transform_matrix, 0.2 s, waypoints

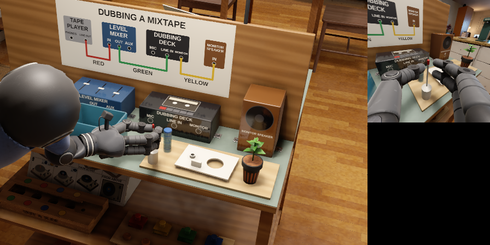R 861 -176 116, 99 -1 -14, -1 -100 0, 16, tips 0 -20 177, 15 19 178, -15 19 178. Base. Camera 271 -1103 841, 51 68 -53, 81 -58 4
matrix: 0.141 -0.007 0.990 0.861 -0.003 -1.000 -0.006 -0.176 0.990 -0.002 -0.141 0.116; gripper: 0.016; thumb: 0.000 -0.020 0.177; index: 0.015 0.019 0.178; middle: -0.015 0.019 0.178
base: 0.000 0.000 0.000

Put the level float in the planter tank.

matrix: 0.139 -0.001 0.990 0.861 -0.004 -1.000 -0.001 -0.176 0.990 -0.003 -0.139 0.116; gripper: 0.017
